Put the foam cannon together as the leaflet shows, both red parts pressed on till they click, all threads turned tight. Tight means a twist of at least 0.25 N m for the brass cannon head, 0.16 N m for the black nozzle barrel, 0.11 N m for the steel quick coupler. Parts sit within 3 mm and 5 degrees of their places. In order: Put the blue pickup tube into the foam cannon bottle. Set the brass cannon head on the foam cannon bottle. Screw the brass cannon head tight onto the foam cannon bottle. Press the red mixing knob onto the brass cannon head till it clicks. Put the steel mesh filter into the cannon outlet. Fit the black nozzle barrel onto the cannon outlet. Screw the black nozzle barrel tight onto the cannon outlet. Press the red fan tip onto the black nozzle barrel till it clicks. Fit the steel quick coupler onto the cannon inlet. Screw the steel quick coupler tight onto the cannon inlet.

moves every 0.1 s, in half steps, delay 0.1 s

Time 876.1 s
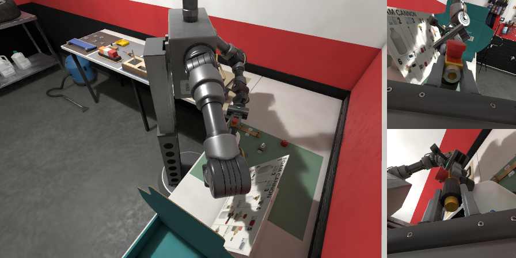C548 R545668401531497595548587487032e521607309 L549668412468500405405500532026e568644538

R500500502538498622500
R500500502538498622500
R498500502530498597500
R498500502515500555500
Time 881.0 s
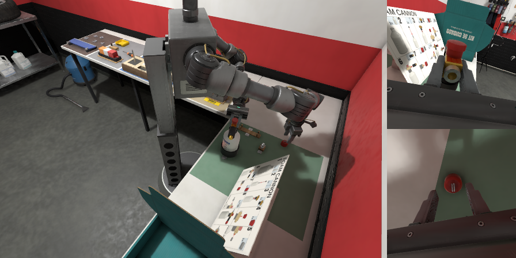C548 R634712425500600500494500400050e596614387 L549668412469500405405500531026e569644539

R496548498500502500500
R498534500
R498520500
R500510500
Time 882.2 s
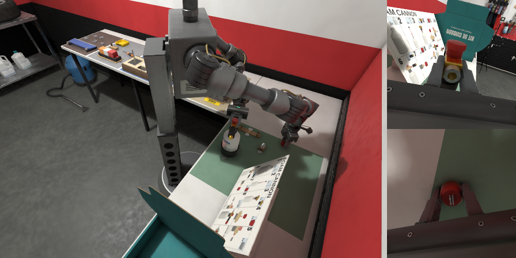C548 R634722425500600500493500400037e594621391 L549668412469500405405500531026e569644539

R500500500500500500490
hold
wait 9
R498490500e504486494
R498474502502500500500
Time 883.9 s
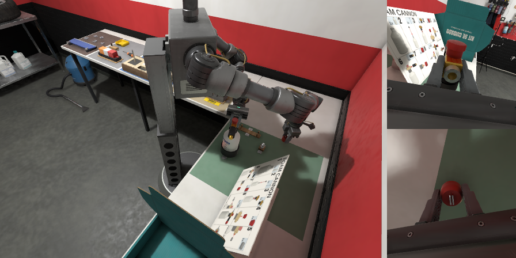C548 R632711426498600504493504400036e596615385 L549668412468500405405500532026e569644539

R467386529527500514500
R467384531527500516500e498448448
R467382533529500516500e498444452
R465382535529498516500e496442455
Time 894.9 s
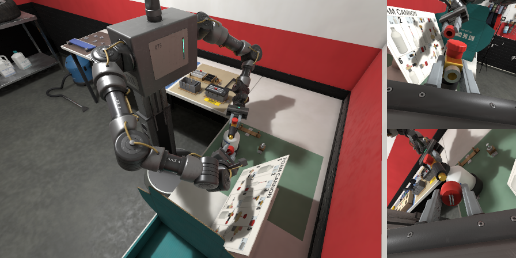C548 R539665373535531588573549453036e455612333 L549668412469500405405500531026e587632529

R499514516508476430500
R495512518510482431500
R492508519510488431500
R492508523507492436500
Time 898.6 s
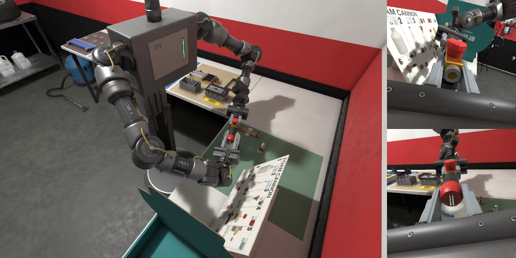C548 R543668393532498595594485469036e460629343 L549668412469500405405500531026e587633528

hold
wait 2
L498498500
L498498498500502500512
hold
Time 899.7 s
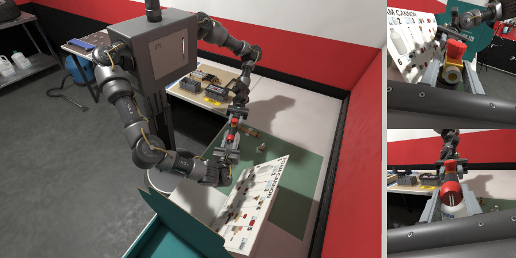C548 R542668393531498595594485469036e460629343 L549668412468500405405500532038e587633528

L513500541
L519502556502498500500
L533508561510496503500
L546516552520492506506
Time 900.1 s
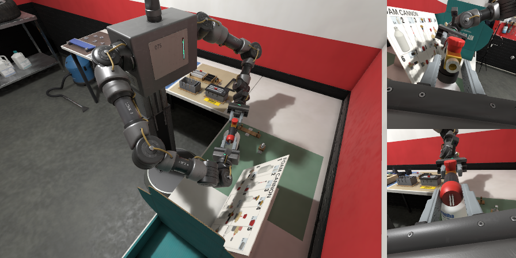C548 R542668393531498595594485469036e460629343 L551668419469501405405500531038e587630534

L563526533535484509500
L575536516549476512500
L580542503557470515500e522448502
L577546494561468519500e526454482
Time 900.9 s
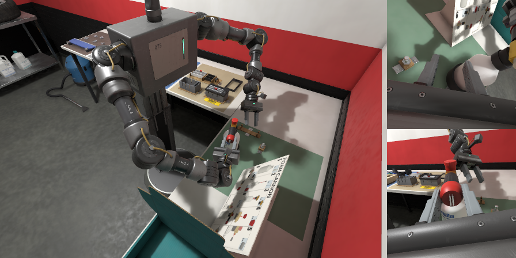C548 R542668393531498595594485469036e460628343 L579683424497560420405473484044e595612532

L548538478559460519500e530466380
L544536478559460519500
L540534479559460517500
L538534483559458517500
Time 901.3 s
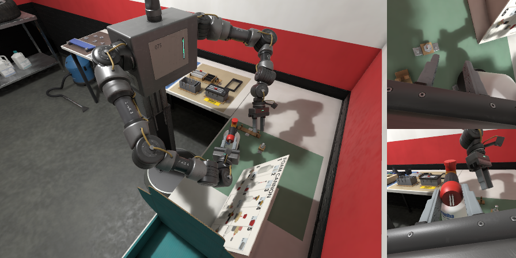C548 R542668393531498595594485469036e460628343 L589691420505586450418475448044e599606507

L533532487559460517500
L531532491557462519500
L523536494547470516500
L514540499535478511500
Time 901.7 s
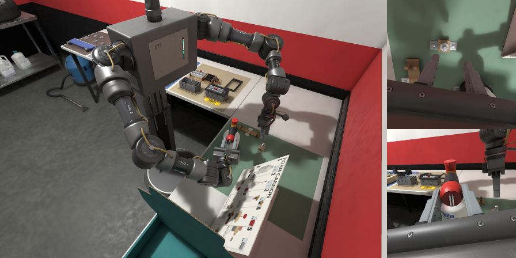C548 R542668393531498595594485469036e460628343 L596697417504598483436490424044e596604485

L506538500520488506500
L502530502
hold
hold
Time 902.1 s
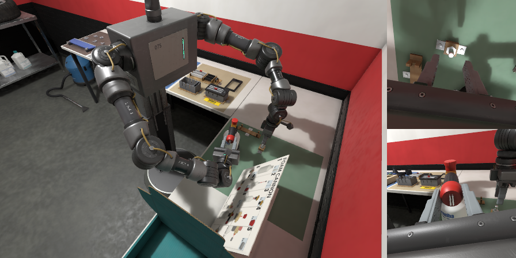C548 R542668393531498595594485469036e460629343 L598704417500600500445500417044e590607471

L498500500
hold
hold
hold
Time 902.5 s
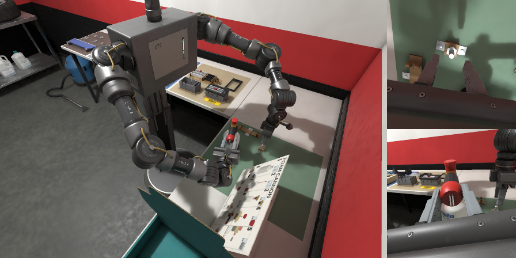C548 R542668393531498595594485469036e460629343 L598704417500600500444500417044e590607471

L500500500500500500490
L500506500
L498514500500498500500
L498528502
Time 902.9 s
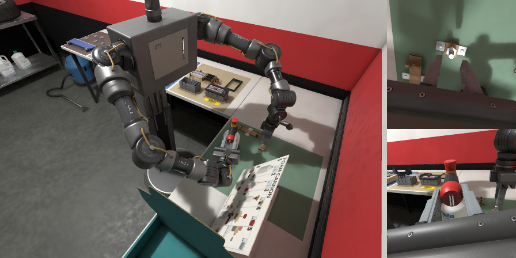C548 R542668393531498595594485469036e460628343 L598705417500600500444500417034e590608470

L498538502500496500500
L498544500500496500500
L500544500500496500500
L500540500
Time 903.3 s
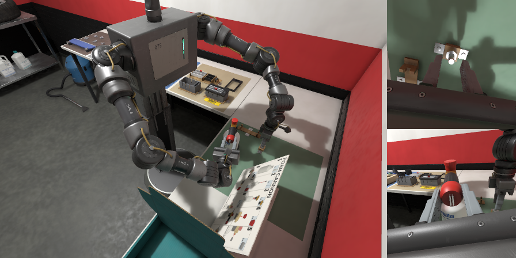C548 R542668393531498595594485469036e460629343 L598712417500600500446500416034e588612469

L500530500
L500518500
L500510500
hold
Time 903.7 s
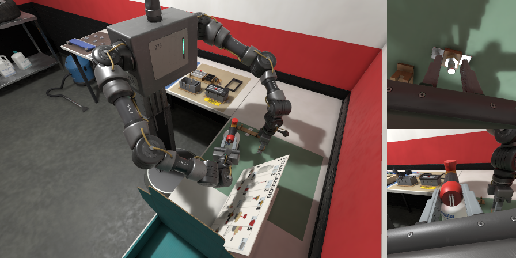C548 R542668393531498595594485469036e460629343 L598718417500600500447500415034e585616467

hold
hold
L498500500500498500466
hold
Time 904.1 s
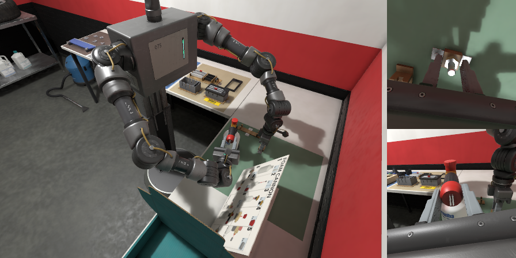C548 R542668393531498595594485469036e460628343 L598719417500600500447500415034e585617467

hold
hold
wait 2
L500492500
L500482502
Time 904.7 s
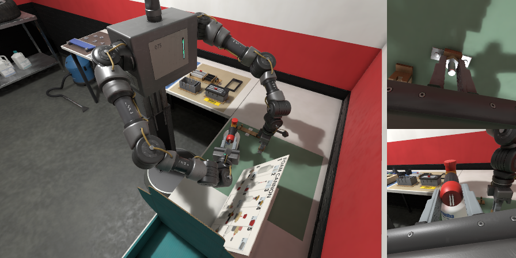C548 R542668393531498595594485469036e460628343 L598719417500600500448500415019e585617467

L498462504
L495446508498496502500
L484432519489486507500
L469428536483474513500
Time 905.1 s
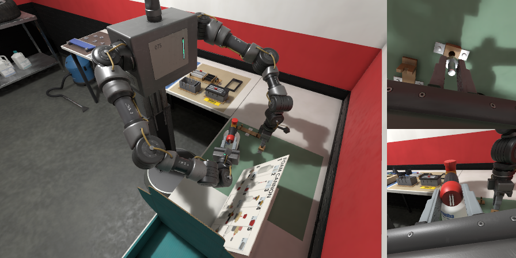C548 R542668393531498595594485469036e460629343 L596709418498600497451497413019e590611474

L454428552474460520500e551478639
L443432559472452528500
L435436561471448536500
L433436555475448540500
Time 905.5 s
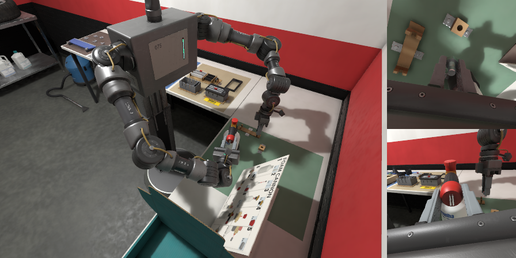C548 R542668393531498595594485469036e460629343 L588697428488597480477477405019e598608495

L434440549478448544500
L438446541480450547500
L443450535482450549500
L447454530484450551500
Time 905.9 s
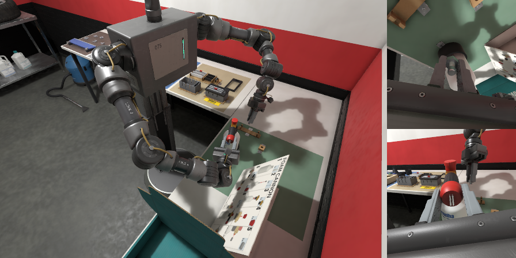C548 R542668393531498595594485469036e460629343 L575685437472587458520463409019e598609523

L454458522486450551500
L456462516488452553500
L461466511490456553500
L467470507490458553500
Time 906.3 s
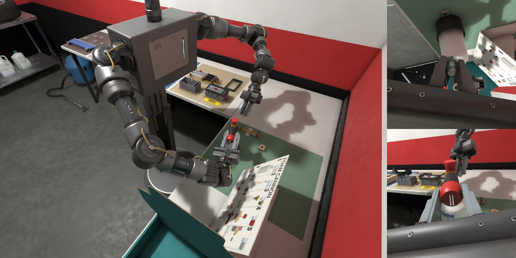C548 R542668393531498595594485469036e460629343 L565676442461568438565473429019e592610545

L472472504491458555500
L474476502491458557500e476504544
L476478498491462559500e479508534
L482482497491464559500e480514528
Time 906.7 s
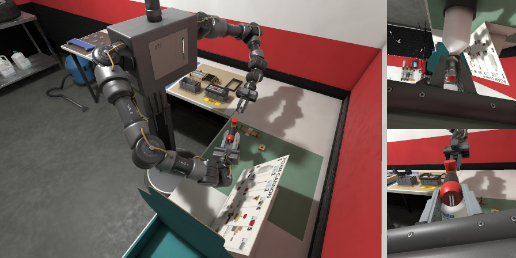C548 R542668393531498595594485469036e460629343 L561671442458550424586496450019e588611552

L485484493493466560500e480522520
L487486491493468560500e481526516
L489486487491470563500e483532507
L493490485489472563500
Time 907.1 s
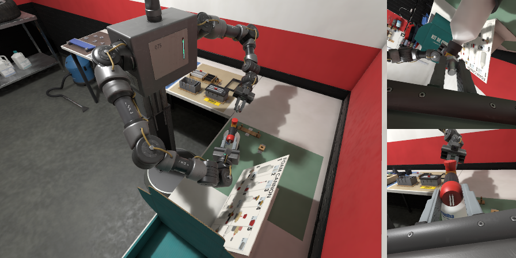C548 R542668393531498595594485469036e460629343 L558668440461526412588538472019e583616557

L494492481489478559500
L494494477491482555500
L491496467492486544500
L491498461496490526500
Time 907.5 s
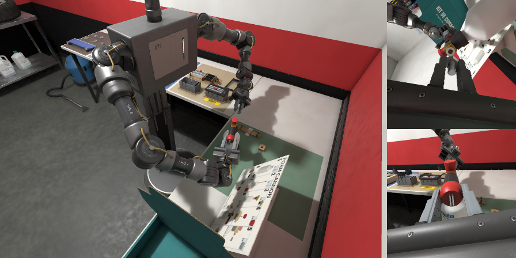C548 R542668393531498595594485469036e460629343 L556667436467506406571567480019e580625555

L489498465497494512500
L492500475500498504500
L495500486
L498500496
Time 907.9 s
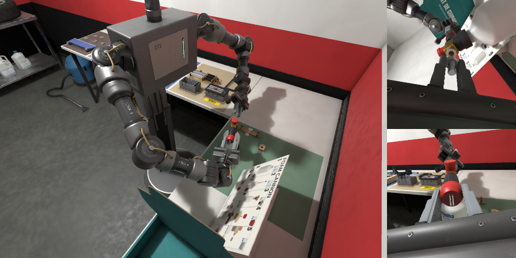C548 R542668393531498595594485469036e460629343 L555667430469504405568571481019e579630552

hold
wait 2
L498500496
L497500492
L493500483
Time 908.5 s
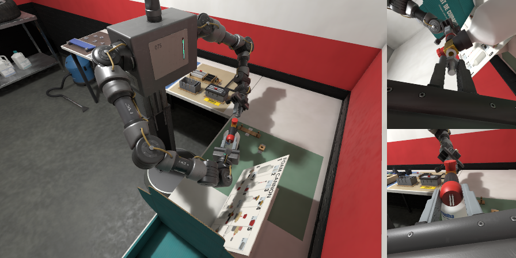C548 R542668393531498595594485469036e460629343 L555667430469504405568571481019e579630551

L492500479
L492500479
L494500481
L493500483
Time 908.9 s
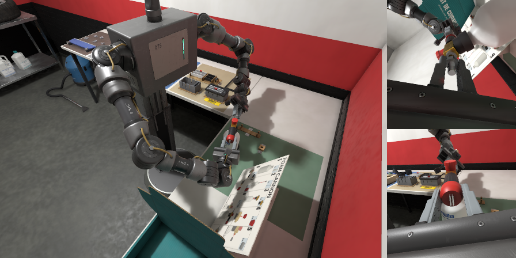C548 R542668393531498595594485469036e460629343 L553667426469504405568571481019e579633548

L495500488
L497500492
L497500494
hold
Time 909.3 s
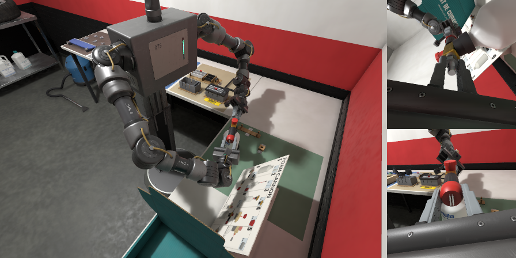C548 R542668393531498595594485469036e460629343 L552667424469504405568571481019e579634547

hold
L498500496
L497500494497500494505
L497500494486502457500
L497502494473504417500
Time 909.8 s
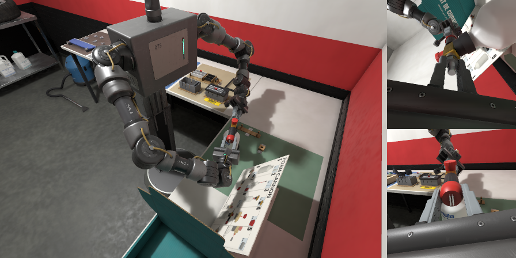C548 R542668393531498595594485469036e460629343 L552667424469504405569570480020e579634546

L497502494467504395500
L496502496465504389500e509492489
L496502496465504387500
L499502494465504387500
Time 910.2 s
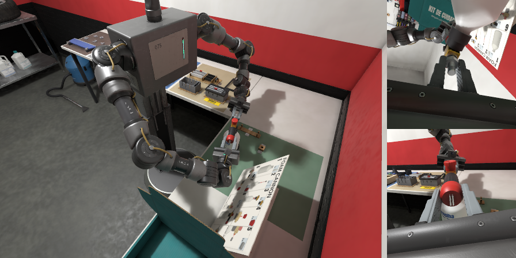C548 R542668393531498595594485469036e460628343 L552667424469503405595500469020e581633545

L499502494465504385500
L499502494465504385500
L499502494465504387500
L499502494465504387500e509494489
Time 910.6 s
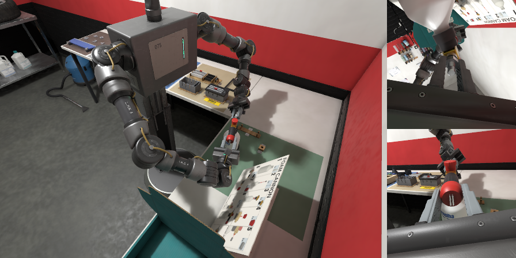C548 R542668392532498595594485468036e460629343 L552667423469503405571434474020e582632544

L499502494465504389500
L499502494465504387500
L499500494463504387500
L499500494463504387500
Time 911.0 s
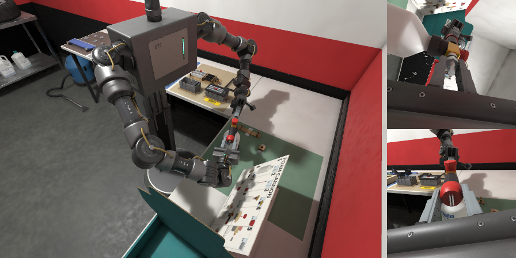C548 R542668392532498595594485468036e459629343 L552667423469504405503400495020e583631543

L499500494465504389500e509494489
L498500496463504387500
L498500496465504389500
L498500496463504387500
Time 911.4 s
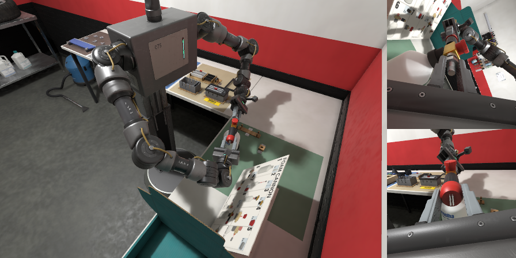C548 R542668392532498595594485468036e459629343 L552667423469504405433429519020e584629542

L498498496463504387500
L498498496463504387500e509494489
L496498496465504389500
L496498496467504395500
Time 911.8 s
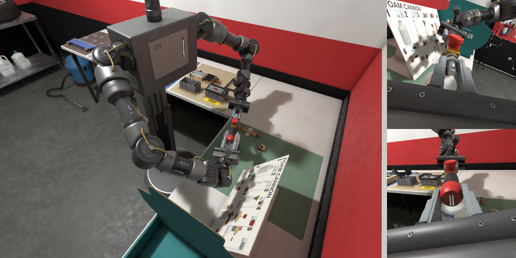C548 R542668392531498595594485469036e459629343 L552667423469504405406512531020e586628541

L498498496478502430500
L498498496491502469500
hold
hold
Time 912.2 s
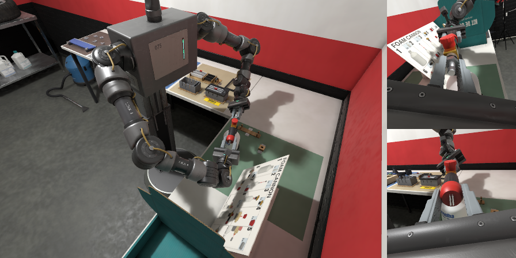C548 R542668392531498595594485469036e459629343 L552667423469504405420552528020e586628540

hold
L496498498500500500511
hold
hold
L500500498
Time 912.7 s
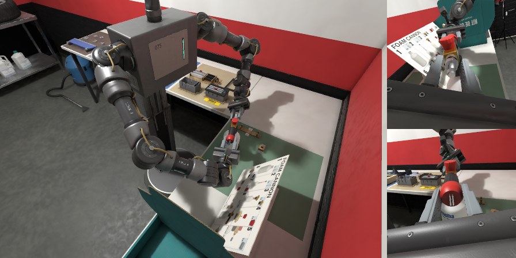C548 R542668393531498595594485469036e460629343 L552667423469504405420552528031e586628540

R498500498502500500500 L500500500508500525500
L500500500520498568500
L500500502533496605500e496502504
L500500500538494618500
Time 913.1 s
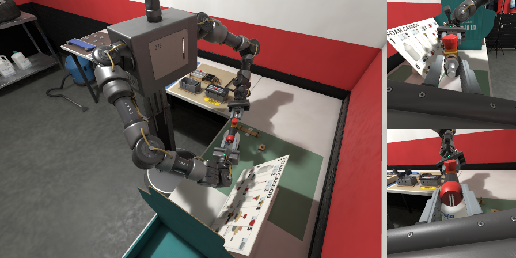C548 R542668392531498595594485469036e460629343 L552667423469504405408524531031e586628540

L500500502538494618500
L500502502536496617500
L500500502538496620500
L500500500538496622500e498504504
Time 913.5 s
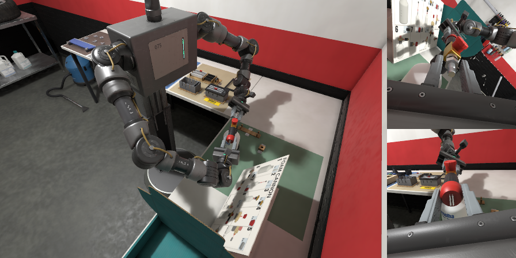C548 R542668393531498595594485469036e460629343 L552667423469504405429433521031e584630542

L500500500538496620500
L500500500538496618500
L498500500538494620500
L498500502538494620500
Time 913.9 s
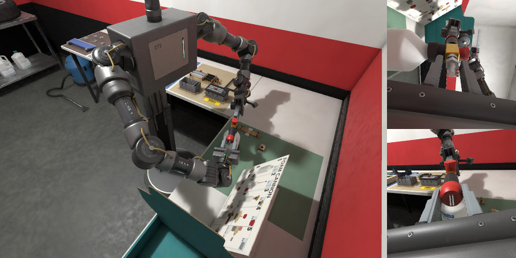C548 R542668392531498595594485469036e459629343 L552667423469504405492400499031e583631543

L498500502538496620500e496504504
L500498502538496618500
L500500500538496620500
L500500500538496620500
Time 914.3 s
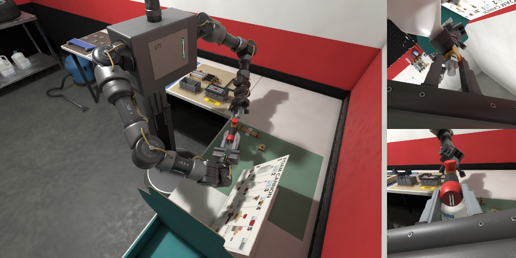C548 R542668393531498595594485469036e460629343 L552667423469504405568431475031e582632544

L500498500538496620500
L498498502538496620500e496502504
L498498502538494620500
L500500500538494620500
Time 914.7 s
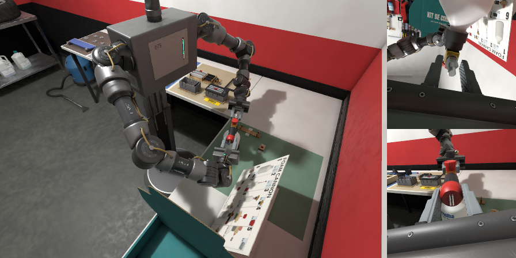C548 R542668393531498595594485469036e460629343 L552667423469503405595511469031e581633545

L500500500538496620500
L500500500538496620500
L500500502538496620500e496504504
L500500502538496620500
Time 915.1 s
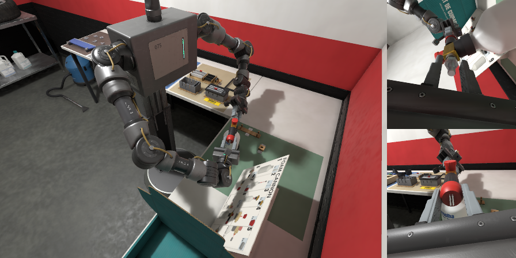C548 R542668393531498595594485469036e460629343 L552667423469504405554583486031e579635546

L500498500528496595484
L500498500516498551500
hold
hold
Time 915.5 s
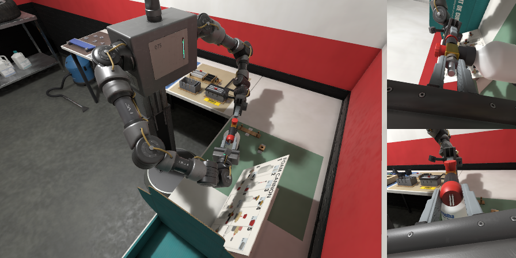C548 R542668393532498595594485468036e460629343 L552667424469503405504600502020e578635547

hold
hold
L500500500492500475500
L500500500478502430500
L500500500467504395500e508492495
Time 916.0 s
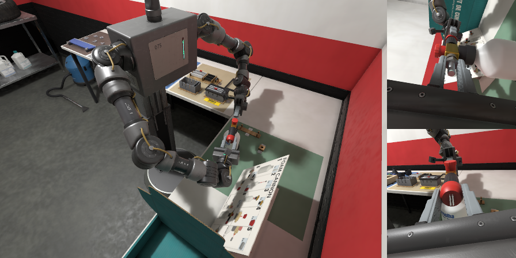C548 R542668393532498595594485468036e459629343 L552667423469503405515599499020e578635547

L500500500462504380500
L500500500462504378500
L498500500462504380500
L500500500462504380500e511490493
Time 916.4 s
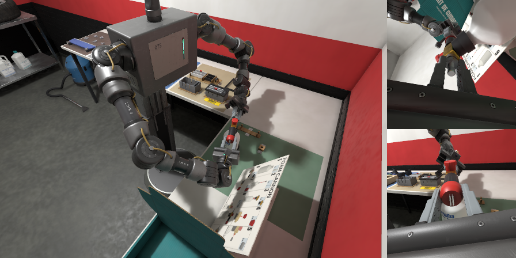C548 R542668392532497595594485468036e459629343 L552667423469504405581554476020e579634546

L500500500462504378500
L500500500462504378500
L498500500462506378500
L498500500462506380500
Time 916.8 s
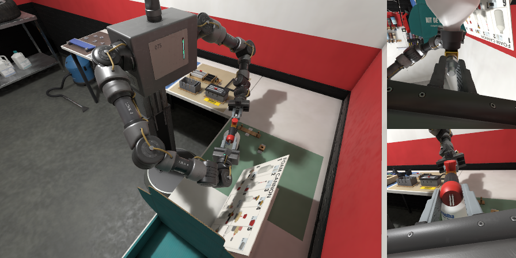C548 R542668393531497595594485469036e460629343 L552667423469503405590469470020e581633545

L500500500462504378500
L500500500462504378500e511490493
L500500500462506378500
L500500500462506378500
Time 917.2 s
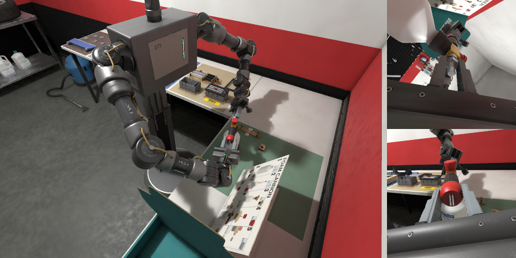C548 R542668393531498595594485469036e460629343 L552667423469503405534407486020e582632544

L498500500462504378500
L498500500462504378500
L498500500462504378500e509490493
L500500500462504378500
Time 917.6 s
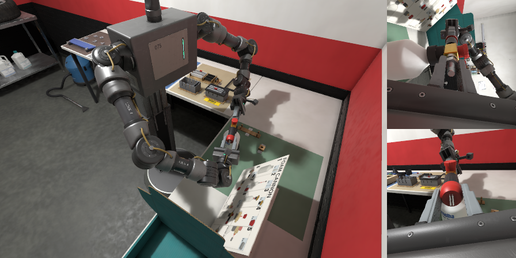C548 R542668393531498595594485469036e460629343 L552667423469503405453413512020e583630543

L500500500462504378500
L500500500462506378500
L500500500464504379500
L500500500462504378500e509490493
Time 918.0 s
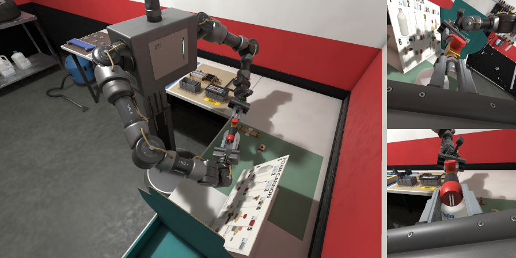C548 R542668393531498595594485469036e460629343 L552667423469503405406482530020e585629542

L500500500462504378500
L500500500470504403500
L500500500484502449500
hold
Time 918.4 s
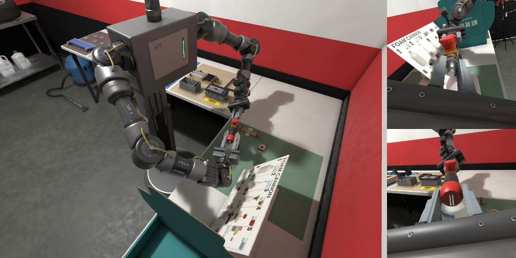C548 R542668393531498595594485469036e460629343 L552667423469503405422557527020e586628540

L500500500
hold
L500500500502500500511
hold
hold
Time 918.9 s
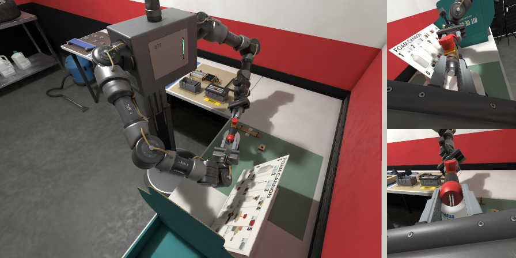C548 R542668393531497595594485469036e459629343 L552667423469504405423558527030e586627540

hold
hold
L500500500508498529500
L500500500522498570500
L498500500532496603500
